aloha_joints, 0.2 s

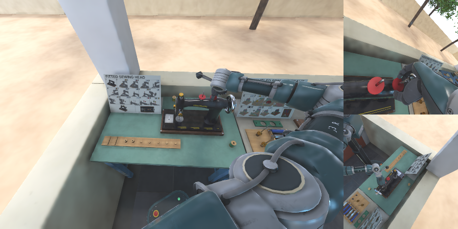R joints 55 87 -71 110 43 -75 94, 454 -489 292, 1 -2 -100, 51 -86 2, 33, tips 15 22 124, 24 71 125, 6 70 125, -10 42 59, -22 40 53. Torso joints 840. Base. Head -27 53. Camera 118 -40 793, 53 -27 -80, -46 -89 0
[0.968, 1.523, -1.238, 1.925, 0.756, -1.310, 1.632, 0.34, 0.015, 0.022, 0.124, 0.024, 0.071, 0.125, 0.006, 0.070, 0.125, -0.010, 0.042, 0.059, -0.022, 0.040, 0.053, 0.840, 0.000, 0.000, 0.000, -0.475, 0.926]

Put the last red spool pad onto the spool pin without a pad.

[0.971, 1.522, -1.234, 1.925, 0.759, -1.314, 1.628, 0.32, 0.014, 0.022, 0.124, 0.024, 0.070, 0.125, 0.006, 0.069, 0.125, -0.011, 0.042, 0.059, -0.021, 0.040, 0.053, 0.840, 0.000, 0.000, 0.000, -0.474, 0.926]
